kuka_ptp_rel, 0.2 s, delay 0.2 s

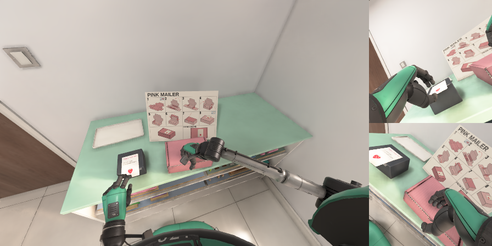R joints 24 45 -54 119 27 -61 44, 385 -69 89, -11 13 -99, 94 34 -6, 54, tips 15 13 124, 21 81 125, 4 81 125, -13 82 122, -28 84 109. L joints -10 56 -62 120 95 75 -59, 318 184 105, 79 1 -61, -61 -11 -79, 22, tips 15 -28 125, 24 -65 126, 6 -66 125, -10 -40 66, -21 -39 60. Torso joints 330. Base. Head -8 42. Camera 101 -11 630, 70 -10 -70, -14 -99 1

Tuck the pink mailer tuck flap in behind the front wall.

R: GRIP(57.8)
L: PTP_REL {A1 1.64, A2 -1.44, A3 0.50, A4 -3.15, A5 -0.82, A6 -1.02, A7 1.37}
L: GRIP(22.0)
